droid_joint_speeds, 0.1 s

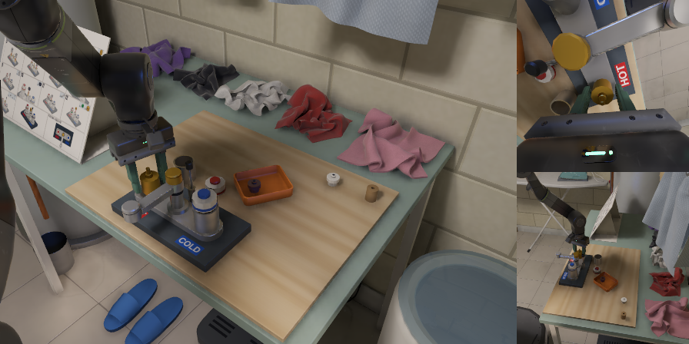R joints -44 51 85 0 45 146, 477 316 78, 0 0 -100, -98 20 0, 46. Torso joints 484. Base. Camera 119 -284 619, 59 52 -61, 66 -75 1

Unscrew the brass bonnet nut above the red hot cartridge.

[0.00, 0.00, 0.00, 0.01, -0.01, 0.39, 0.59, 0.000, 0.000, 0.000, 0.00]
